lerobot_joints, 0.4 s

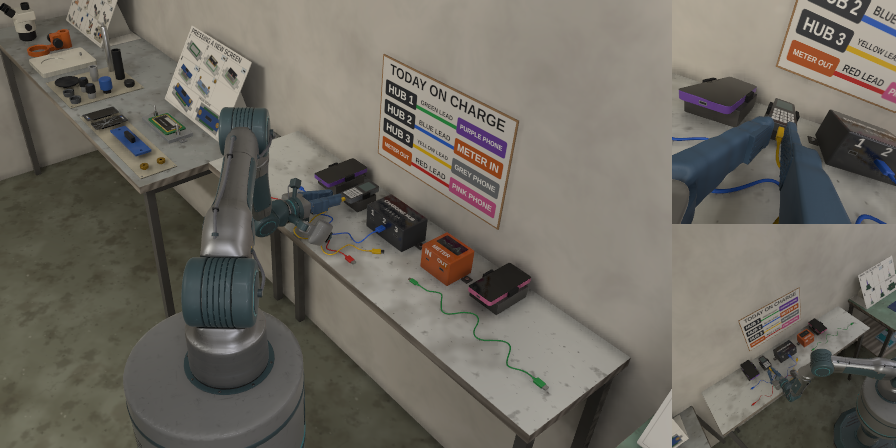R joints -67 69 92 -124 70 -19, 485 572 905, 96 25 -15, 26 -96 6, 15. Torso joints 255. Base. Camera -144 -932 2024, 31 74 -59, 93 -38 1
{"j1.pos": -66.8, "j2.pos": 69.5, "j3.pos": 91.8, "j4.pos": -124.1, "j5.pos": 70.2, "j6.pos": -18.9, "grip.pos": 16, "t1.pos": 254.7, "forward.pos": 0.0, "left.pos": 0.0, "turn_left.pos": 0.0}

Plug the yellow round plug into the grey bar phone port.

{"j1.pos": -66.8, "j2.pos": 69.1, "j3.pos": 92.2, "j4.pos": -124.1, "j5.pos": 70.4, "j6.pos": -18.9, "grip.pos": 37, "t1.pos": 254.7, "forward.pos": -0.2, "left.pos": 0.0, "turn_left.pos": 0.0}
